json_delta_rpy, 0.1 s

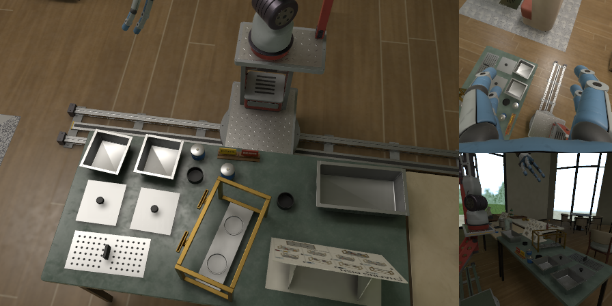R 377 -424 704, 19 -61 -77, -93 -37 7, 126, tips 18 -72 147, 18 72 147, -18 72 147, -18 -72 147. Base. Camera 1267 1 1607, -45 -7 -89, -14 99 0

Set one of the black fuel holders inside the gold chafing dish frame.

{"arm": {"position": {"x": 7.3, "y": 18.7, "z": -6.1}, "rotation": {"roll": 0.6, "pitch": -0.1, "yaw": 0.6}, "grip": 0.79, "index": {"index_x": 0.0, "index_y": 1.1, "index_z": -1.3}, "middle": {"middle_x": 0.0, "middle_y": 1.1, "middle_z": -1.3}, "ring": {"ring_x": 0.0, "ring_y": -1.1, "ring_z": -1.3}}}
